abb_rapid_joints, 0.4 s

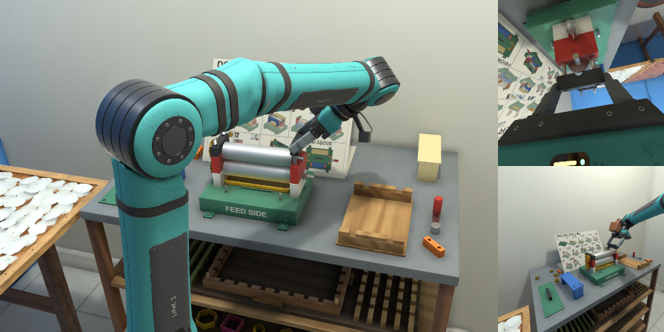R joints 48 1 104 40 99 -121, 513 -291 184, 24 68 -69, -94 33 0, 79. Base. Camera -545 -185 737, 86 1 -50, -2 -100 -5
MoveAbsJ [48.1,0.6,103.9,40.0,99.2,-120.6], vmax, fine, tool0;
g_MoveTo 78.9;
Set_base [0.0,0.0,0.0];

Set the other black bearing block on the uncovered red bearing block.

MoveAbsJ [48.2,0.4,104.2,40.1,99.1,-120.8], vmax, fine, tool0;
g_MoveTo 67.9;
Set_base [0.1,0.0,0.0];
